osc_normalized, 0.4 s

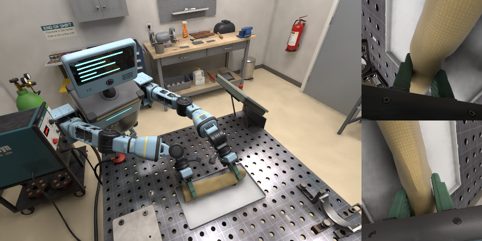R 762 10 32, 68 -19 -71, 66 -27 70, 29. L 853 222 31, 71 -8 -70, -66 27 -70, 24. Base. Camera 1079 -278 807, -60 49 -63, 68 73 -8

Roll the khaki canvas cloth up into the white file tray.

[0.000, 0.000, 0.000, 0.000, 0.000, 0.000, 0.54, 0.000, 0.000, 0.000, 0.000, 0.000, 0.000, 0.62, 0.000, 0.000, 0.000]
